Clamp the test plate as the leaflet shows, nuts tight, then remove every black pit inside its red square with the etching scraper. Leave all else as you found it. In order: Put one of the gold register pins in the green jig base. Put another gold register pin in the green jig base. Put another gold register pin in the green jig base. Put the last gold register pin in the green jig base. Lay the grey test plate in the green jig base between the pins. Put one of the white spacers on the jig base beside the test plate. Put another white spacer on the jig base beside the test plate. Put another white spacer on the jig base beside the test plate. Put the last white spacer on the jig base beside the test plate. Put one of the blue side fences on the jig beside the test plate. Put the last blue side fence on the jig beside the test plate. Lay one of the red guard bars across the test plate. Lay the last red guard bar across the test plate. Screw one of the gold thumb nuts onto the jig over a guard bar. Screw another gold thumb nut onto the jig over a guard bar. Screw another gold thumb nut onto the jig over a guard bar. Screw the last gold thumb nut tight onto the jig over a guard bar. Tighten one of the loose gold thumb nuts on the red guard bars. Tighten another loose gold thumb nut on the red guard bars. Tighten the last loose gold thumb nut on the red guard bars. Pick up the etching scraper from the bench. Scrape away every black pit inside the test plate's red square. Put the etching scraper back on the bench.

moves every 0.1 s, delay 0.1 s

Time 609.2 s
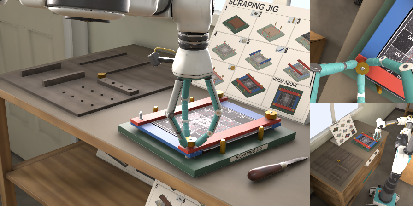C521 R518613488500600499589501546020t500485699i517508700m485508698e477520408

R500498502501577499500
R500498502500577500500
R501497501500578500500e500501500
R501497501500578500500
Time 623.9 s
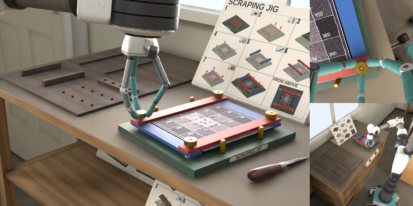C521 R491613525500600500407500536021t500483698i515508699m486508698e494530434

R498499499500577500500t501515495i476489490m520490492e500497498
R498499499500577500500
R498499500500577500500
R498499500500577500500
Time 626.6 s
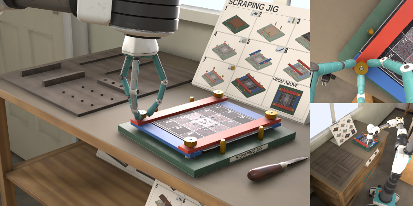C521 R491613525500600500583500444026t500481699i516510700m483510699e494531434

R499498499500424500500t500498500
R499498500500423500500i502501500
R499498500500423500500t500498501i502501500m499501501
R498499500500423500500t500498501m498501501
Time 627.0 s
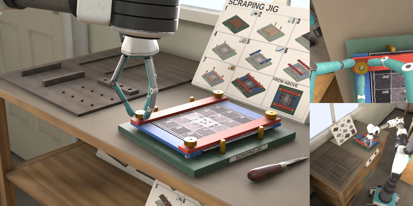C521 R491612525500600500597500524029t500479698i518511699m482510698e494531434

R498499500500423500500
R499498500500423500500i501500500
R499498500500422500500t500499500
R499498500500422500500
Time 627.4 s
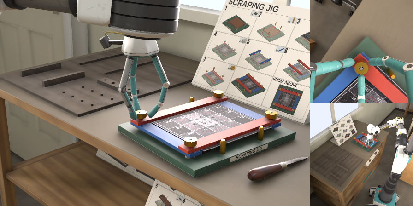C521 R491612525500600500545500589033t500477699i520511699m480511699e494531434

R498499500500423500500
R498499500500423500500
R498499500500423500500
R499499500500423500500
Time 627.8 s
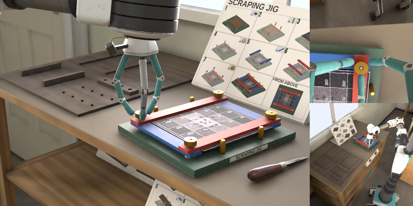C521 R491613525500600500462500593033t500477699i520511699m480511699e494531434

R499499500500423500500
R499499500500423499500
R498499500500423499500
R498498499500423499500
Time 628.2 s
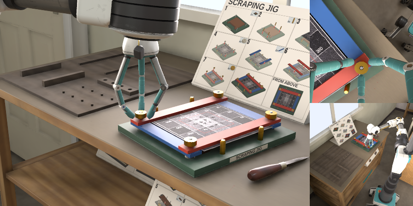C521 R491613525500600500405500532033t500477699i520511699m480511699e494531434

R498498499500423500500
R499498500500422500500e500496498
R499499500500422500500
R499499500500422500500
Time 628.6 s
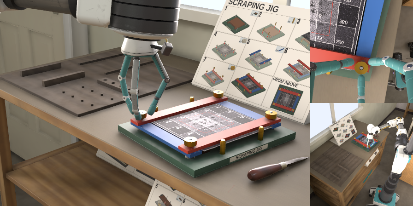C521 R491613525500600500414500449033t500477699i520511699m480511699e494531434

R498499500500423500500
R498499499500427500500
R499499500500447500500
R499498500500470500500
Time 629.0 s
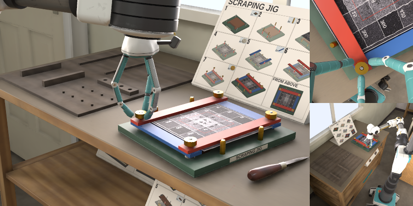C521 R491613525500600500481500402033t500477699i520511699m480511699e494531434

R499498500
hold
hold
hold
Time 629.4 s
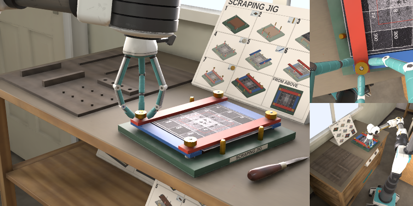C521 R491613525500600500497500400033t500477699i520511699m480511699e494531434

Rt500504500i497498500m504498500
hold
Rt500504500i497498500m504498500
R499499500500504499500t500504500i497498500m504498500
R499499500500524499500t500504500i497498500m499500500
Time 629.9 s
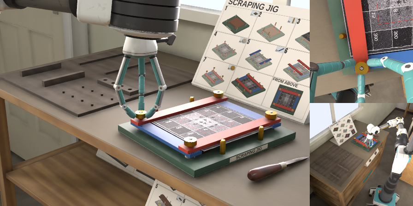C521 R491612525500600500497500400025t500482699i517509699m483510700e494531434

R499499500500547499500t500500501i496498500
R499499500500565500500t500503499i496498499m506496498
R498499499500573500500t500508497i490496497m512493496
R498499499500576500500t500511496i486494495m516491495
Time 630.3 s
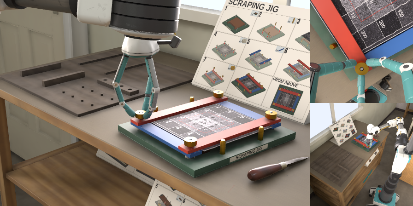C521 R491613525500600500442500419022t500483699i516507699m484510699e494531434

R498499500500577500500t500508497i487496495m512492495
R498499500500578500500m511492496
R498498500500578500500t500509497i485496495m513491495
R498498500500578500500t500511497i484495495m514490495
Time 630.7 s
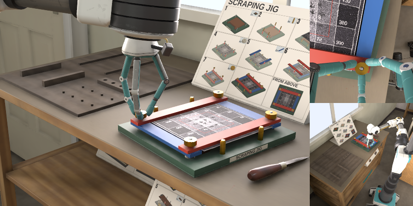C521 R491613525500600500400500491021t500484699i516506699m485509699e494531434

R498498500500577499500t500512496i482494494m516489494
R498498500500577499500m516488494
R498498501500577499500i482495494
R498498501500577500500
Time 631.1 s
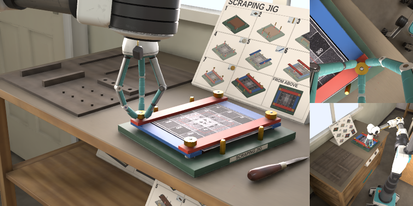C521 R491613525500600500428500570021t500484699i516506699m485509699e494531434

R498498501500577500500
R499498501500578500500
R499498501500578500500
R499499501501578500500e500495497
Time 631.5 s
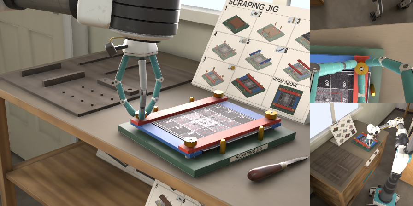C521 R491613525500600499506501600021t500484699i516506699m485509699e494532434

R499499501501577499500
R499498500500577499500
R499498500500577500500i482496494m517489493
R500499500500578500500
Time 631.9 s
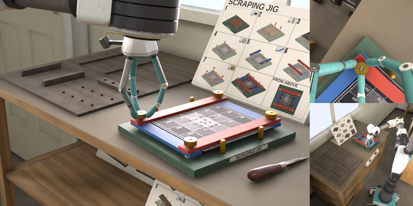C521 R490613525500600500579500561021t500484699i515506699m485508699e494531434

R500499500500578500500
R499498500500578500500
R499498500500577500500
R499498499500577499500
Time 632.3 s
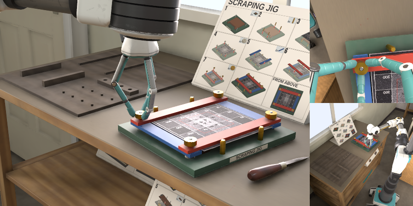C521 R491613525500600500598500479021t500484699i515507699m484509699e494531434

R499499499500573499500
R499499499500554499500
hold
Rt500507498i488499496m512491495
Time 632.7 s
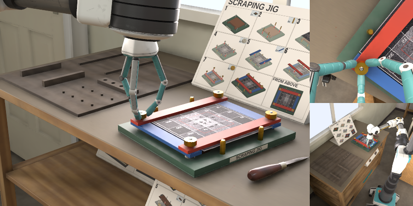C521 R491613525500600500565500424021t500484699i515507699m484508699e494532434

R498498499500503500500
Rt500509498i486498496m514491495
Rt500508498i488498497m513492495
Rt500504499i494499499m506496498
Rt500500499i499500500m500499500
R499499499500488500500t500499500i500501500m499500500
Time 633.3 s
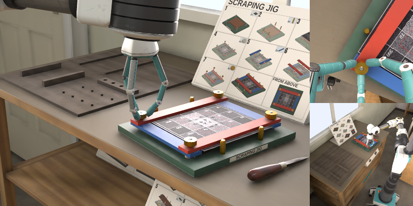C521 R491613525500600500563500422023t500482699i516507699m484509699e494532434

R499499499500465500500t500499500i501501500m498501500
R498499500500443500500t500498500i501501499m498501500
R498499500500429500500t500498500i502501500m498502500
R498499500500424500500t500498500i502501500m498501500
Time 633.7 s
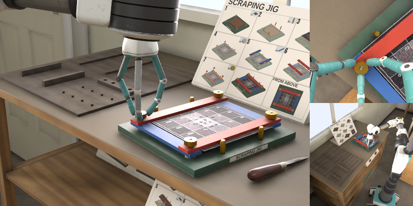C521 R491613525500600500592500461028t500480699i518509699m481510700e494532434

R498499500500423500500t500499500
R498498500500423500500t500499500i501501500m499501500
R499498500500423500500t500499500i501502500
R499498500500423500500i501502500
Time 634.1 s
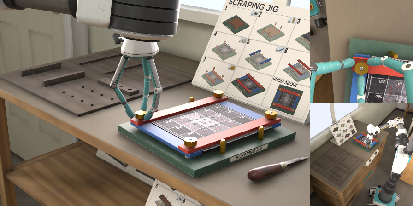C521 R491613525500600500590500544031t500478699i519510699m480511700e494532434

R499499500500422500500t500499500
R498499500500422500500
R498499500500422500500
R498499500500423500500
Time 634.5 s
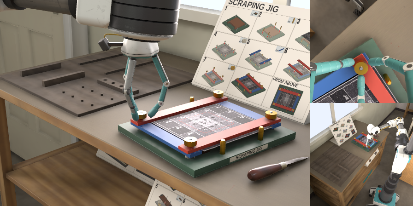C521 R491613525500600500525500597033t500477699i520511699m480511700e494532434

R499499500500423500500
R499499500500423500500
R499499500500423500500
R498499499500423499500
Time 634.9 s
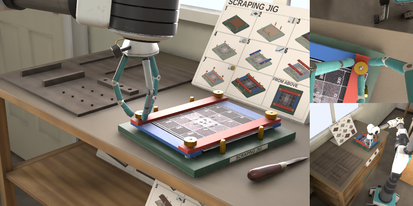C521 R491613525500600500443500582033t500477699i520511699m480511700e494532434

R498498499500423499500
R498498499500423499500
R499498500500423500500
R499499500500422500500
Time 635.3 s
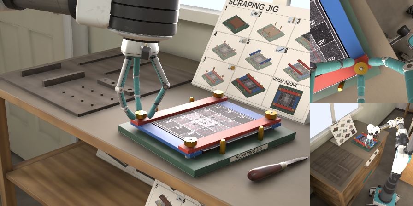C521 R491613525500600500401500511033t500477699i520511699m480511700e494532434

R499499500500422500500
R498499500500422500500
R498499500500423500500
R498499500500423500500e501495499
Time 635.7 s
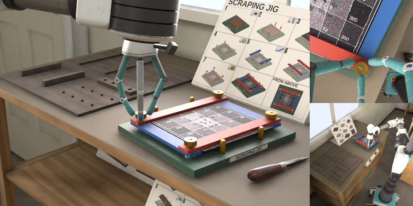C521 R491613525500600500427500432033t500477699i520511699m480511700e494532434

R499499500500423499500
R499498500500436499500
R499498499500458500500
hold
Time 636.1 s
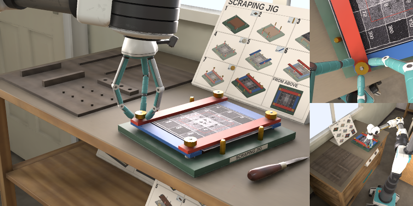C521 R491613525500600500492500400033t500477699i520511699m480511700e494531434

hold
hold
hold
Rt500502500i498499500m503499500
Rt500504500i496498500m505498500
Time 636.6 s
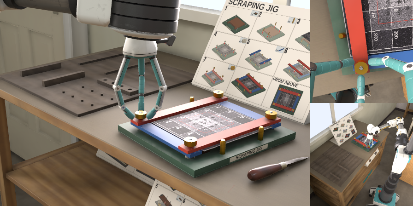C521 R491613525500600500498500400032t500478699i519511699m480511700e494531434

hold
R498499500500504499500t500504500i496498500m504497500
R498499500500524499500t500499500i496498500m504497500
R498499500500547500500t500501500i499499500m502499499
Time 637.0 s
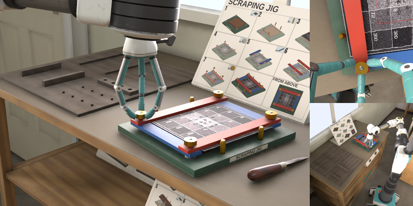C521 R491613525500600500492500400024t500481699i516509700m484509700e494531434

R498499500500566500500t500506498i492496497m508495497
R499499500500574500500t500511497i485493495m514491494
R499499501500576499500t500513496i483491493m517488493
R499498501500577499500t500511496i486492494m514489494
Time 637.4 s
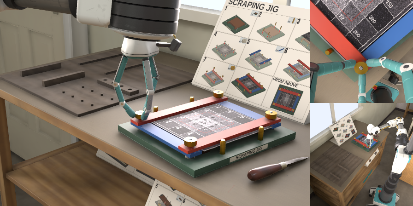C521 R491613525500600500426500433021t500482699i515508699m487510699e494532434

R499498501500577500500t500512496i484491494m515488493
R499498500500578500500
R499498500500578500500m514487494
R499498500500578499500
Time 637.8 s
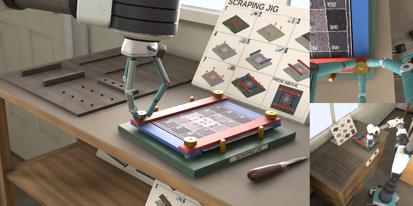C521 R491613525500600500401500513021t500483698i515508699m487510699e494532434

R499498500500577499500
R499498500500577499500
R499498500500577500500
R499498500500578500500
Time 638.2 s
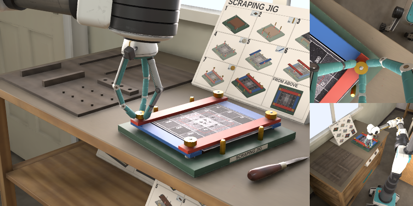C521 R491613525500600500445500583021t500483698i515508699m487510699e494532434

R498498500500578500500
R498499500500578500500
R498499500500577500500
R498498500500577500500i485490494m514487494
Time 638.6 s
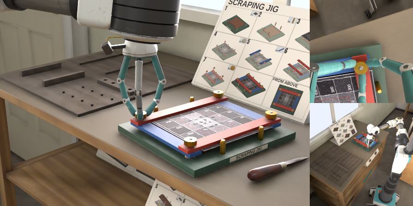C521 R491613525500600500528500596021t500482698i515508699m487509699e494532434

R498498500500577500500
R498498500500577499500t500510497i488492496m512488495
R498499500500578499500t500512497i487491495m513488494
R497499500500578499500t500513496i486491494m514487493e500496498
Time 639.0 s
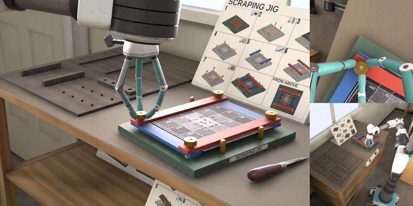C521 R491613525500600499591500542021t500482699i515508699m486509699e494533434

R497499500501578500500i486490494
R497498501501577500500
R498498501501577500500
R498498501500573500500
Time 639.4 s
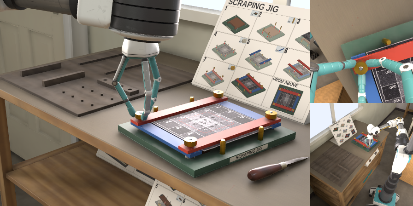C521 R491613525500600500591500459021t500482698i514508699m486509699e494532434

R498498501500554500500
hold
hold
hold
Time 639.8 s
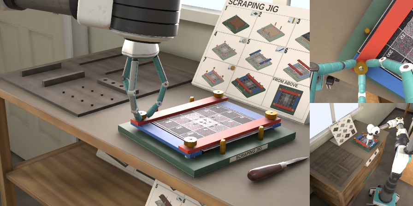C521 R491613525500600500563500422021t500482698i515508699m486509699e494532434

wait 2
R498499500500500500500
hold
Ri487489494
hold
R498498501t500508498i492493497m509492497
Rt500501500i498499500m501499500
R498498502500491500500t500499500i500501500m499500500
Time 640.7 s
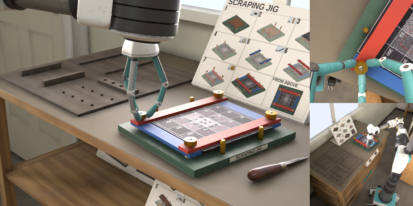C521 R491613525500600499562500421022t500482699i515508699m486510699e494532434

R498498502500469500500t500498500i501501500m499500500
R498499502500447500500t500498500i502500500m499500500
R498499501501432500500t500497500m499500500
R498499501501426500500t500499500i502500500m499501499
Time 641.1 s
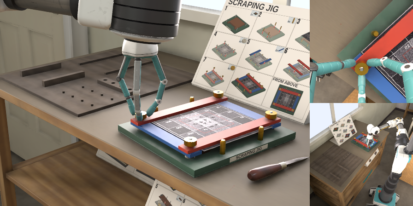C521 R491613526500600500590500456028t500479699i517509699m482511700e494533435

R499499500500424500500
R499499500500424500500
R499499500500424500500
R498499500500424500500
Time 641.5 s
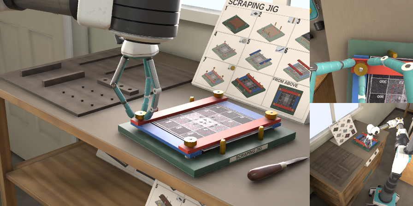C521 R491613526500600500593500538029t500479699i519510699m482512699e494533435

R498499500500424500500
R498499500500424500500t500499500i501501499m499500500
R499499500500424500500t500498501i501502500m498500501
R499499500500424500500
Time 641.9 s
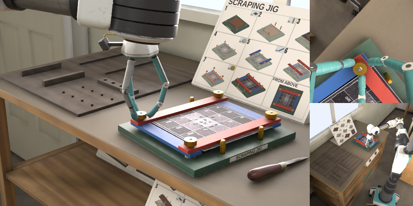C521 R490613526500600500533500594031t500478699i519511699m481512699e494533435

R499498500500424500500i501501500
R498498500500424500500
R498498500500424500500t500499500i501500500
R498499500500424500500
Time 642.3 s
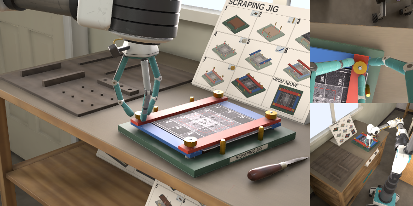C521 R490613526500600500452500588034t500477700i520511699m480512700e494533435

R498499500500424499500
R499499500500424499500m499500500
R499499500500424500500
R499499500500424500500
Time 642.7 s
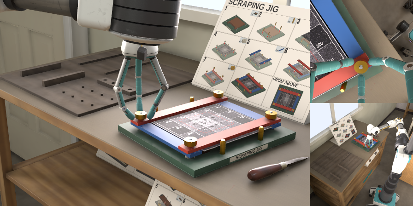C521 R490613526500600500402500522035t500476700i521511699m479512700e494533435

R498499500500425500500
R498499500500424500500e500495498
R498498499500424500500
R499498500500424500500
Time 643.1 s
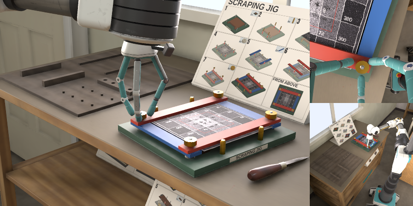C521 R490613526500600500419500442035t500476700i521511699m479512700e494533435

R499498499500424500500
R499499500500433500500
R498499500500455500500
R498499500500477500500
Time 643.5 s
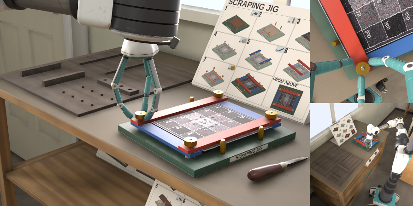C521 R490613526500600500480500402035t500476700i521511699m479512700e494533435

hold
hold
hold
Rt500502500i499500500m502499500
Rt500505500i496498500m505497500
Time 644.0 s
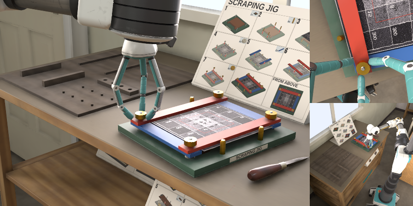C521 R490613526500600500487500401034t500476700i521511699m479512700e494533435

Rt500505500
Rt500505500i496498500m505497500
Rt500503499i495497499m505497498
R499498500500503500500t500508497i488493496m512493495
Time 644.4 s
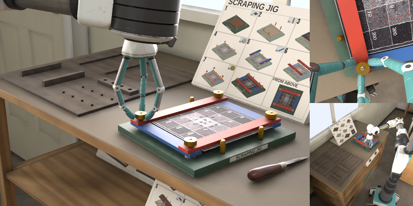C521 R490613526500600499487499401025t500483699i518510700m484509700e494533435

R499498500500515500500t500513494i480489492m520489491
R499498500500530500500t500514495i478488491m521489491
R499498500500542499500
R499498500500547499500t500512496
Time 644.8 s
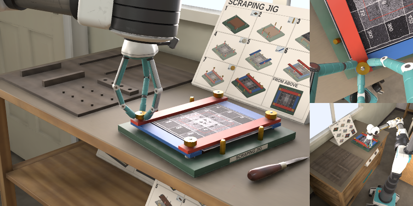C521 R490614526500600499463499407021t500486698i518509699m486508699e494533435

R499498500500549499500
R498498500501549500500
R498498499501549500500
R498498499500549500500i477490491m518489492
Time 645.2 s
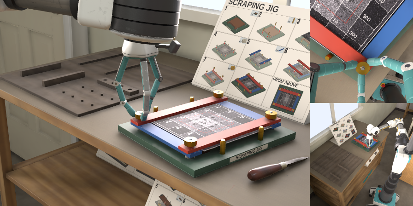C521 R491614526500600500420500440021t500485698i518508699m487508698e494532435

R498498499500550500500
R498498500500550500500i476492491
R498497500500550500500
R497497500500549500500
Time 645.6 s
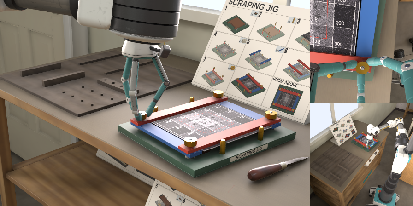C521 R491614526500600500400500491021t500485698i518508699m486507698e494533434

R497498500500549500500
R497498500500549500500
R497497500500549500500
R497497500500549500500t500514495i478493492m518491493
